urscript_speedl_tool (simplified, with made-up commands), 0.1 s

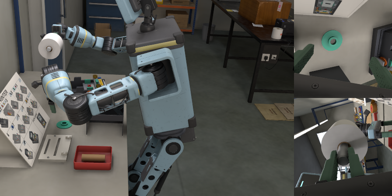R -446 568 1778, 6 -2 -100, 0 100 -2, 21. L -386 802 1548, -2 89 45, 8 -44 89, 110. Base. Camera 959, 3 44 90, 100 -7 0

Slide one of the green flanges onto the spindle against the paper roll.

right: speedl(in_tool([0.000, 0.000, 0.000, 0.00, 0.00, 0.00]), a=5)
right: rq_move(255)
left: speedl(in_tool([-0.030, 0.027, 0.148, 0.68, -0.24, 1.10]), a=5)
left: rq_move(0)
set_base([0.000, 0.000, 0.00])
